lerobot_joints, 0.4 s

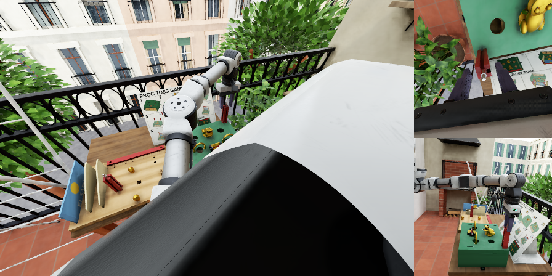R joints 34 100 88 45 84 99 122, 614 -568 221, 0 1 -100, 36 93 1, 46. Torso joints 607. Base. Camera 228 -55 639, 49 -47 -73, -69 -72 0
{"j1.pos": 33.9, "j2.pos": 99.9, "j3.pos": 88.5, "j4.pos": 45.0, "j5.pos": 84.2, "j6.pos": 98.6, "j7.pos": 121.5, "grip.pos": 42, "t1.pos": 607.2, "forward.pos": 0.0, "left.pos": 0.0, "turn_left.pos": 0.0}

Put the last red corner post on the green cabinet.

{"j1.pos": 26.1, "j2.pos": 104.0, "j3.pos": 85.5, "j4.pos": 54.7, "j5.pos": 81.0, "j6.pos": 102.2, "j7.pos": 112.8, "grip.pos": 42, "t1.pos": 607.0, "forward.pos": 0.1, "left.pos": 0.0, "turn_left.pos": 0.0}
